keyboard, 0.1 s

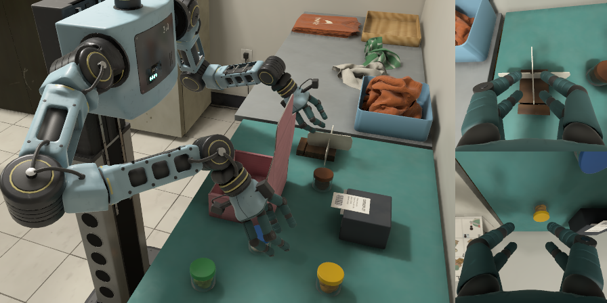R 105 612 622, 61 77 -20, 31 0 95, 49, tips 19 -33 131, 19 32 131, -19 32 131, -19 -32 131. L 280 658 1159, 68 72 -14, -30 10 -95, 27, tips 19 22 131, 19 -22 131, -19 -22 131, -19 22 131. Base. Camera 767, 0 55 83, 100 0 0

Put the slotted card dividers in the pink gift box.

L> d4 r1 w2 i2 e6 j2
